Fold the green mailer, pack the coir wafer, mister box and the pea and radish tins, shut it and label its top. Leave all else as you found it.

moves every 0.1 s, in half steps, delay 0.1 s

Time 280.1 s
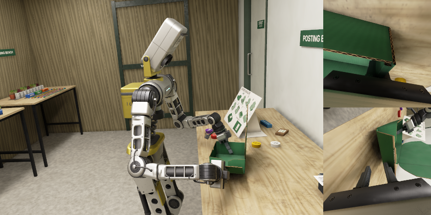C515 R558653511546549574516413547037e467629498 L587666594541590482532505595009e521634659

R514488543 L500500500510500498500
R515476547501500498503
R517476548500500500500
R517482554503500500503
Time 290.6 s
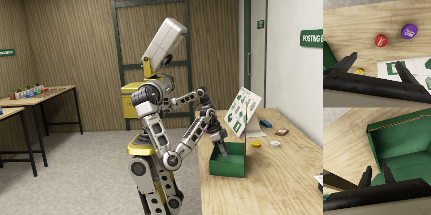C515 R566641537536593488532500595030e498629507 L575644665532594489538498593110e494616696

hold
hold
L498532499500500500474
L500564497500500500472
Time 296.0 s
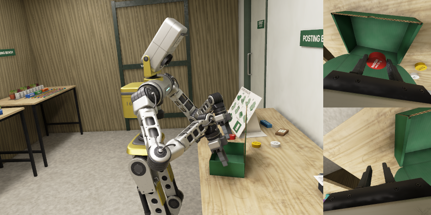C515 R560641515536593488532500595030e488609477 L580638570528593476547508588053e546623640

L512570486
L510568501
L510566501500500500500
L508564499
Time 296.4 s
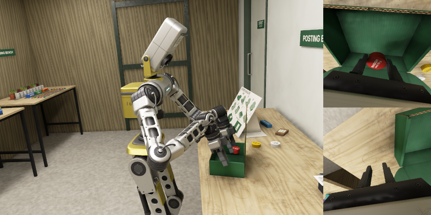C515 R560641515536593488532500595030e488609477 L583653566530594483548500588053e544625640

L508562499
L508554499
L507542498
L501524498
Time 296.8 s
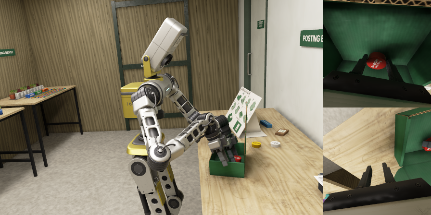C515 R560641515536593488532500595030e488609477 L585665565530594484548500588053e541626640

L500508500500500500507
hold
L500500500
hold
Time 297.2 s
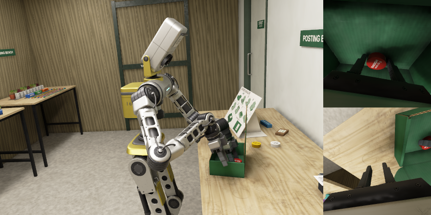C515 R560641515536593488532500595030e488609477 L585667565530594484548500588060e541627640

hold
L493448502
L486398504500500500540
L483376504500500500540
L482386503500500500540
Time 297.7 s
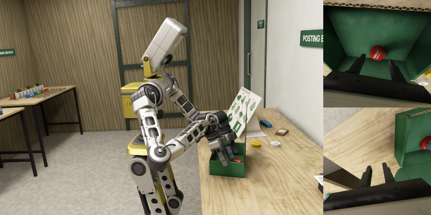C515 R560641515536593488532500595030e488609477 L582650566530594483548500588095e544624639

L489428504500500500515
L496474502
L500496500
hold
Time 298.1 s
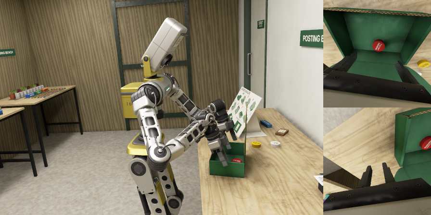C515 R560641515536593488532500595030e488609477 L581641566530594483548500588110e546623637

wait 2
B499500499
B497500495
B493500490
B489500484
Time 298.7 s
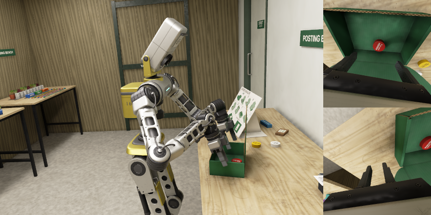C515 R559641515535593488533500595030e485609477 L580641566530594483549500587110e546623636

B485500478
R498500499500502500500 B481501472
B477501467
B474501463
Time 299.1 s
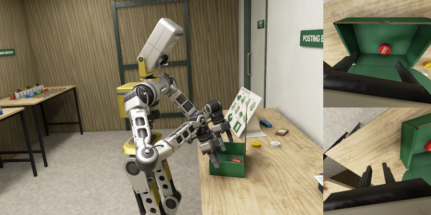C515 R546641511534593485540500592030e468609479 L571641560529594481555500584110e541623633

L498500499 B471501458
B467501453
B464502448
R497498500 B461502443
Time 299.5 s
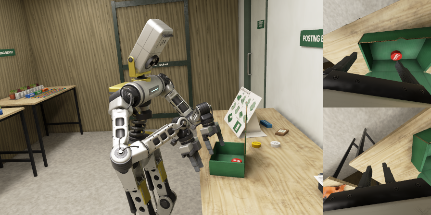C515 R523641506532593481552500586030e439609485 L554641551526594478565500576110e533623627

L500498500 B458502439
Le507496501 B455502436
B453503432
B451504428
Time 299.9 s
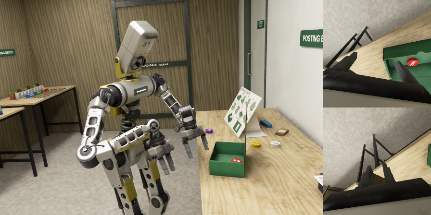C515 R488641505528593475567500575030e401609500 L527641543522594473578500562110e521622621

R500500500 B449504425
B447504423
L497500500 B445504421
B444504419
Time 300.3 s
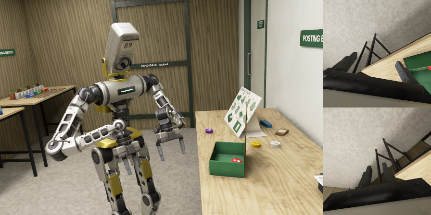C515 R447641512522593470582500558030e360609528 L494641541515594469590500543110e506622618

B443504417
B442504415
B441505414
B440505413
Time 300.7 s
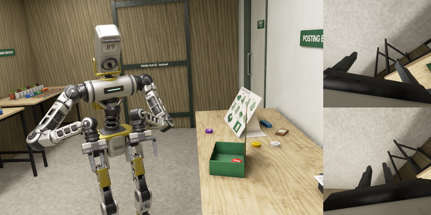C515 R404641530514593465594500535030e324609568 L457641546507594466598500519110e488622618

B440505413
B440505413
B441505414
B441504415
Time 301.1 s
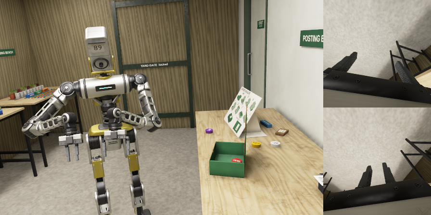C515 R367641560504593463600500510030e299609617 L421641562498594466600500493110e470622624

B442504416
B443504417
B445505419
B446504421
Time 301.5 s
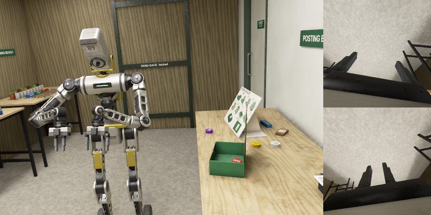C515 R339641597495593463599500485030e288609669 L392641586489594467595500468110e455622633

B448504424
B449503427
B451503430
L501500498 B454503433
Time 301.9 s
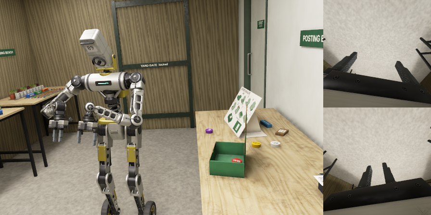C515 R322641636486593465593500463030e289609716 L372641612482594471585500447110e444622644

B457503437
B460502441
B463502445
B465502450
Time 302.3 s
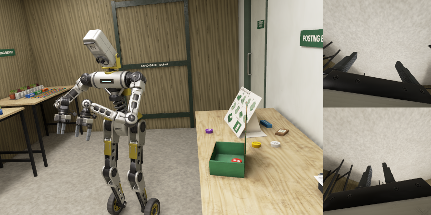C515 R316641669480593468584500446030e297609753 L360641637477594475574500433110e437622654

R501500498 B468501455
L503500500 B472501459
B476501464
R500500497 B479500470
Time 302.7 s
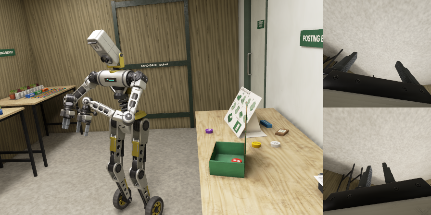C515 R315641694476593471576500435030e307609778 L355641656474594478564500423110e433622662

B483500475
B487500480
B490500486
L500502497 B494500492
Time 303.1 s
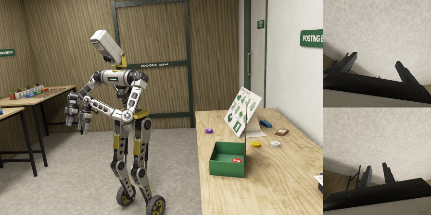C515 R316641706474593473571500430030e313609789 L353641666472594480559500419110e432622666

hold
hold
hold
R500500500
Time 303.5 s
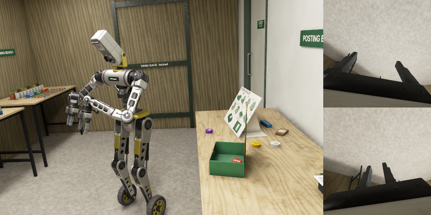C515 R316641708474593473571500429030e313609790 L353641667472594480558500418110e432622667

hold
hold
hold
B496500503
B489500509
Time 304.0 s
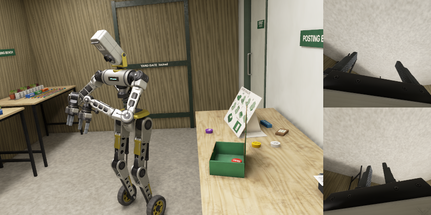C515 R316641708474593473571500430030e314609790 L353641667472594480558500419110e432622667

B481500515
B473500521
B466499526
B459499531
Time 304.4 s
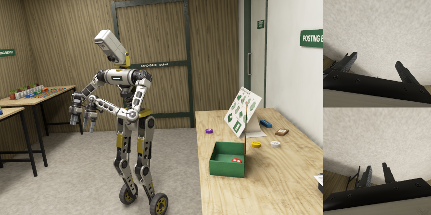C515 R326641710475593472575500434030e318609792 L365641671473594479563500422110e444622676

B453498536
L503500500 B448498540
R501500498 B443498544
R501500498 B439497548
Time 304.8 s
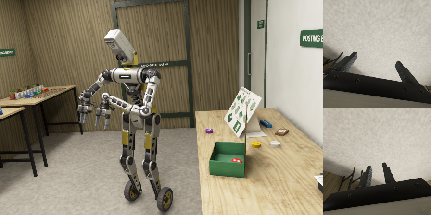C515 R345641717479593469582500443030e327609797 L388641683476594476571500430110e466622697

B435497551
B432497553
B430497554
B428496556
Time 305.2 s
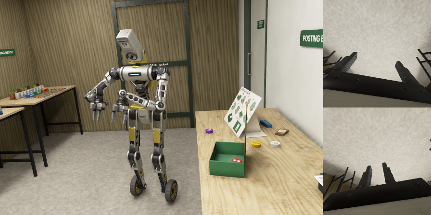C515 R368641728484593466590500457030e338609805 L417641702480594472582500442110e491622728

B428496556
B428496556
B429496555
B431496554
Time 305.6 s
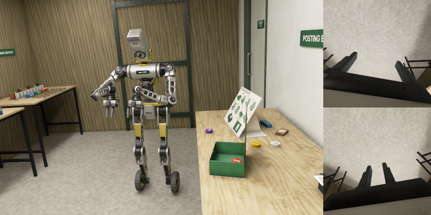C515 R391641745490593464596500473030e348609816 L443641727485594469590500457110e512622766

B433497552
B437497549
B441498546
B446498542
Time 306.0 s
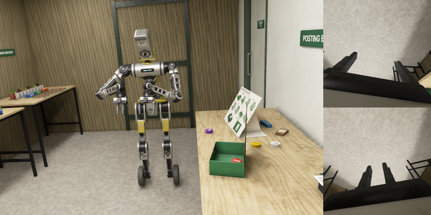C515 R408641763495593463599500487030e356609826 L462641753490594467596500471110e525622801

B451498538
B457498534
L498500499 B463499529
R498500499 B470500523
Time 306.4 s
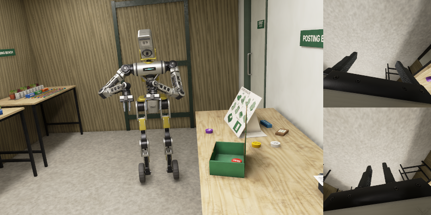C515 R418641777499593462600500498030e360609834 L473641773493594466598500481110e530622827

B477500517
R497500500 L498500499 B485500512
B493500506
hold
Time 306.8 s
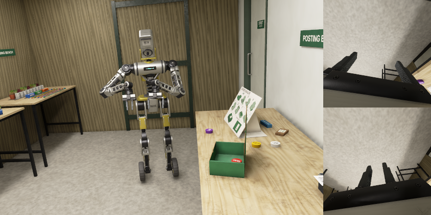C515 R421641783501593462600500502030e361609838 L476641781495594466599500485110e532622837

R501502498
hold
hold
hold
B502500501
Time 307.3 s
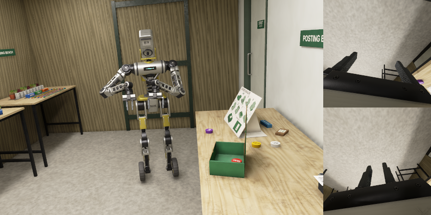C515 R421641782501593463600500502030e361609838 L476641780495594466599500485110e532622836

B509500504
B518500508
B527500512
B536501516
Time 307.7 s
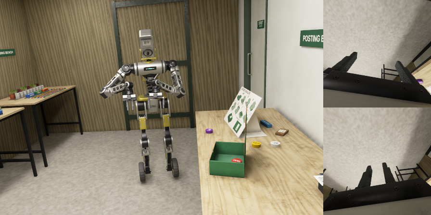C515 R424641777501593462600500503030e362609829 L479641775495594466599500486110e533622831

B544501520
B551501523
L501502498 B556501525
B561501527
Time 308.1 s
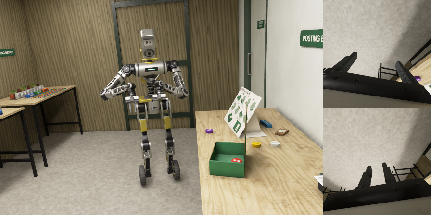C515 R433641755504593463600500509030e370609801 L488641757497594466600500492110e540622815

B565502529
R501500498 B568502531
B570502532
B571502532
